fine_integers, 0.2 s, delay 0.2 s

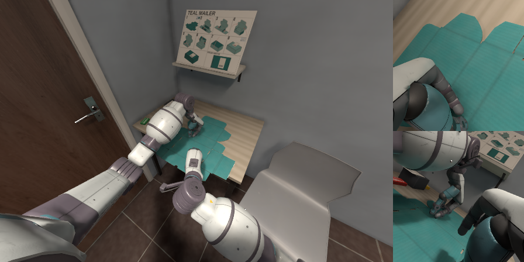R 558 146 858, 51 8 -86, 85 10 52, 35, tips 21 20 153, 22 96 155, 9 54 93. L 775 235 807, -29 23 -93, -71 60 37, 0, tips 22 -44 153, 24 -71 154, 8 -55 93. Base. Head 18 44. Camera 204 25 1424, 69 22 -69, 30 -95 0
55772,14632,85776,18158,20477,5915,3510,2132,1953,15296,2173,9579,15480,861,5427,9305,77475,23480,80683,12399,-26554,-5003,0,2162,-4404,15278,2436,-7081,15405,841,-5451,9305,0,0,0,3061,7639

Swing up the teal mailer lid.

51164,19712,82064,16549,19468,7606,3472,2140,1952,15296,2170,9528,15462,867,5433,9332,77439,23571,80281,12410,-26510,-5032,37,2154,-4384,15282,2429,-7228,15520,841,-5450,9315,-3,-3,2,3061,7639
